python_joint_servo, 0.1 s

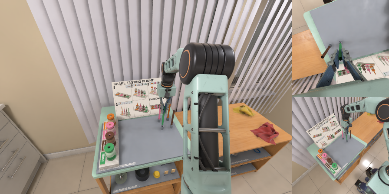R joints 14 33 7 85 -4 62 -7, 570 -93 190, 0 0 -100, 0 100 0, 10. Torso joints 385. Base. Camera 7 120 699, 81 -14 -57, -17 -99 0
arm.servo_j([0.253, 0.575, 0.119, 1.486, -0.074, 1.089, -0.114])
arm.gripper.move(0.010)
torso.move(0.385)
base.move(0.000, 0.000, 0.000)

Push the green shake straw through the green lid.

arm.servo_j([0.243, 0.551, 0.121, 1.493, -0.072, 1.106, -0.103])
arm.gripper.move(0.000)
